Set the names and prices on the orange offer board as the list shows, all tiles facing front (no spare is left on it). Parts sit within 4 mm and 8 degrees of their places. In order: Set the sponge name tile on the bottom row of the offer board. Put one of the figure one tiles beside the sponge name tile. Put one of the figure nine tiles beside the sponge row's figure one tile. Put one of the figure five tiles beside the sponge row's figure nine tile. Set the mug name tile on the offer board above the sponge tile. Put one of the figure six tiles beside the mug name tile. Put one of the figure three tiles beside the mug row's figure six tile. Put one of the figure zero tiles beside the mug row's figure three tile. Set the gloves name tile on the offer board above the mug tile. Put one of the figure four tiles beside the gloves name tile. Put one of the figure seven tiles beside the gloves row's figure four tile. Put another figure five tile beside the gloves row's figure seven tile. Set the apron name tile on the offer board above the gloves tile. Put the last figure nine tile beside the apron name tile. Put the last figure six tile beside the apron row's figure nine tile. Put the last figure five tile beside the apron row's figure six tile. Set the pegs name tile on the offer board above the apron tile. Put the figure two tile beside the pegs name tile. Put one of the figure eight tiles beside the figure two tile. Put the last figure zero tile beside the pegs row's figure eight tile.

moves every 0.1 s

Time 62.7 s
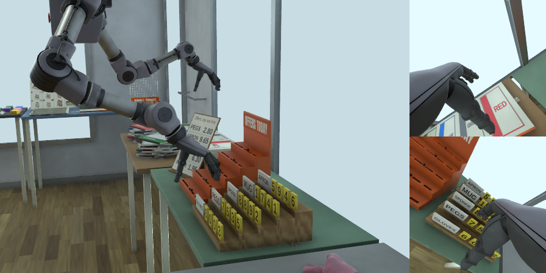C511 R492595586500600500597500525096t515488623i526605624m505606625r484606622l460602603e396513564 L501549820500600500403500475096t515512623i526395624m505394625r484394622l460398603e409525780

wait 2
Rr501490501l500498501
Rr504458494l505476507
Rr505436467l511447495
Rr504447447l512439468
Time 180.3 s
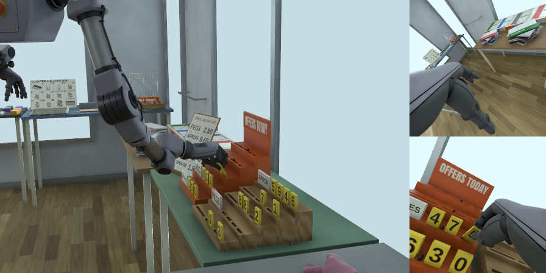C511 R512601645549582530583445514000t514540624i521555625m505556625r488543556l472540551e441536562 L291549755500600500476500403096t515512623i526395624m505394625r484394622l460398603e282525654

R509500505490498515500
R509502507487498514500
R508504508486499514500
R508506507487499513500
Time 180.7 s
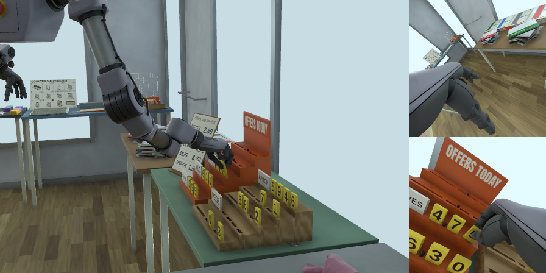C511 R515602647529594516592468524000t514540624i521555625m505555625r488543556l472540551e444536565 L290549755500600500476500403096t515512623i526395624m505394625r484394622l460398603e282525654

R505505504491500508500
hold
hold
R500500500
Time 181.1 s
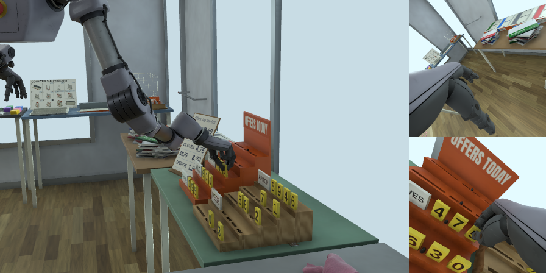C511 R516603648522597509594477526000t514540624i521555625m505555625r488543556l472540551e446536569 L290549755500600500476500403096t515512623i526395624m505394625r484394622l460398603e282525654

Rt506531484i499482491m500485491
Rt502511496i499494497m500495497
Rt500499500i500501500m500501500
R500499500
Ri500501500m500501500
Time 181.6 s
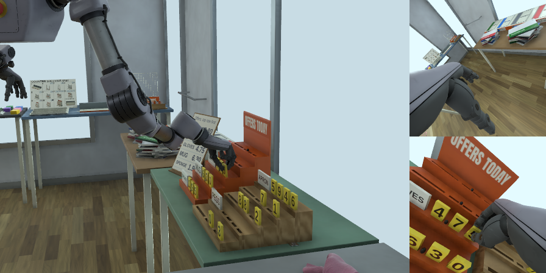C511 R516603648522597509594476526005t514537624i521557625m505557625r488543556l472540551e446536569 L290549755500600500476500403096t515512623i526395624m505394625r484394622l460398603e282525654

Rt500500499
Rt500498500i500503500m500503500
R500499500t500493500i501507500m500507500r500499503l500499502
R500497500t501491500i501507500m500508500r500499505l500499504
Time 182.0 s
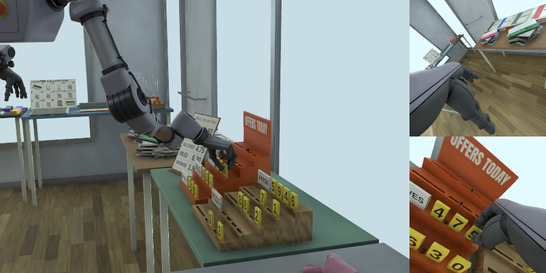C511 R516603648522597509594476526013t514534624i522562625m505562625r488542557l472539552e446536569 L290549755500600500476500403096t515512623i526395624m505394625r484394622l460398603e282525654

R500493500t501494500m500505500r500499505l500499504
R500488500m500501500r500499505l500499505
R502483499r500499505l500499504
R504480496r500499504l500499504
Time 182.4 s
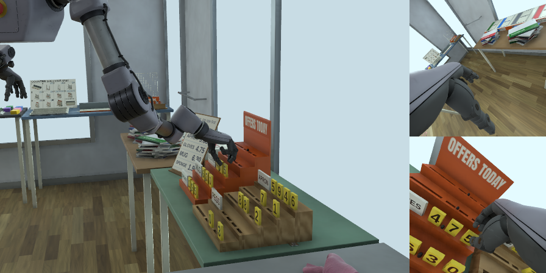C511 R516597648522597509594476526021t515529624i522565625m505564625r489541564l473538558e447535566 L290549755500600500476500403096t515512623i526395624m505394625r484394622l460398603e282525654

R512485490i500499500r500499503
R519493483500500501500
R527498476499500501500
R532501471498500501500
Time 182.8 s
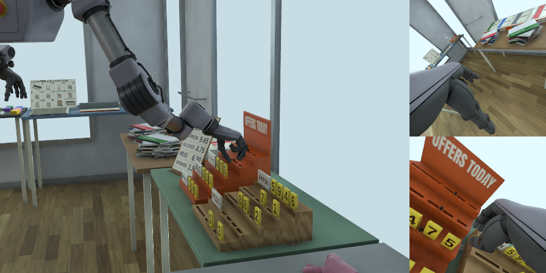C511 R524594641521597508594477526020t515529624i522564625m505564625r489540566l473538559e455529560 L290549755500600500476500403096t515512623i526395624m505394625r484394622l460398603e282525654

R536502468498501502500
R537502467
R534502470499501501500
R529503474499501501500
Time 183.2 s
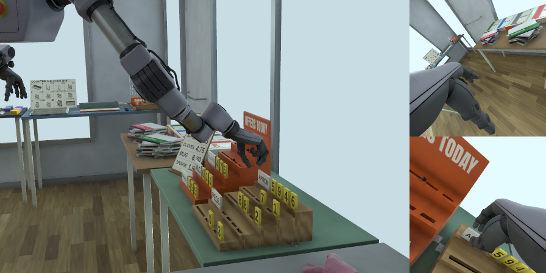C511 R541595625519598506595481526020t515529624i522564625m505564625r489540566l473538559e466520554 L291549755500600500476500403096t515512623i526395624m505394625r484394622l460398603e282525654

R523505479499501500500
R517508484
R510514491
R504519497
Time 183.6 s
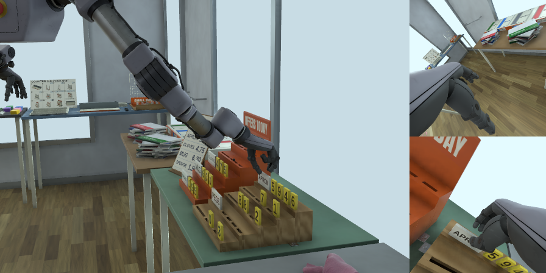C511 R548600619519598505595481525020t515529624i522564625m505564625r489540566l473538559e468519555 L291549755500600500476500403096t515512623i526395624m505394625r484394622l460398603e282525654

R500518500
R499512501
R500506500
hold
